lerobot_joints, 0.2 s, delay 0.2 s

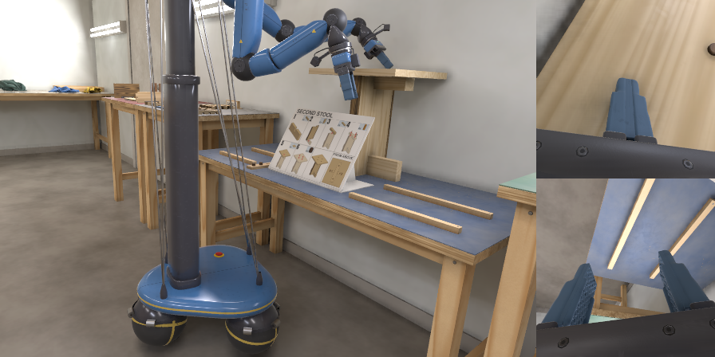R joints 48 -11 132 -1 -104 -2, 292 -460 1046, 20 -24 -95, 72 69 -3, 67. L joints -20 50 53 29 -69 135, 731 -136 1158, 34 -62 -71, -89 -46 -2, 0. Torso joints 822. Base. Camera -463 -1422 1089, 43 86 -26, 90 -44 4
{"right_j1.pos": 48.1, "right_j2.pos": -11.0, "right_j3.pos": 132.5, "right_j4.pos": -1.0, "right_j5.pos": -103.5, "right_j6.pos": -2.4, "right_grip.pos": 72, "left_j1.pos": -20.4, "left_j2.pos": 49.8, "left_j3.pos": 53.1, "left_j4.pos": 29.5, "left_j5.pos": -69.2, "left_j6.pos": 134.9, "left_grip.pos": 0, "t1.pos": 822.1, "forward.pos": 0.0, "left.pos": 0.0, "turn_left.pos": 0.0}

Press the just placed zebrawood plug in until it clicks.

{"right_j1.pos": 48.1, "right_j2.pos": -10.9, "right_j3.pos": 132.6, "right_j4.pos": -1.1, "right_j5.pos": -103.7, "right_j6.pos": -2.3, "right_grip.pos": 72, "left_j1.pos": -20.5, "left_j2.pos": 50.2, "left_j3.pos": 52.3, "left_j4.pos": 29.3, "left_j5.pos": -69.1, "left_j6.pos": 135.0, "left_grip.pos": 1, "t1.pos": 821.8, "forward.pos": 0.4, "left.pos": -0.1, "turn_left.pos": 0.0}
